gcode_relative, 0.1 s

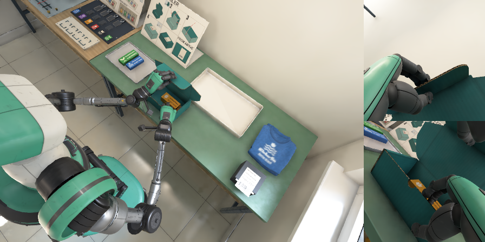R 537 -64 56, 37 27 -89, 74 50 45, 37, tips 15 21 125, 24 73 125, 6 73 125, -10 40 66, -22 39 60. L 635 -14 219, 93 -21 -29, -29 2 -96, 4, tips 15 -39 124, 24 -58 126, 8 -58 127, -10 -43 56, -22 -42 51. Base. Camera 163 -381 974, 39 22 -89, 66 -74 11

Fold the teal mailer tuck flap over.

T1 G91 G1 X0.0 Y0.0 Z0.0 A0.0 B0.0 C0.0 S36.1
T2 G91 G1 X-0.6 Y0.3 Z-6.5 A0.0 B-0.9 C-0.1 S8.2
T2 M100 (thumb) 0.0 4.0 -0.1
T2 M100 (index) 0.2 -3.8 -0.3
T2 M100 (middle) -0.1 -5.2 -0.4
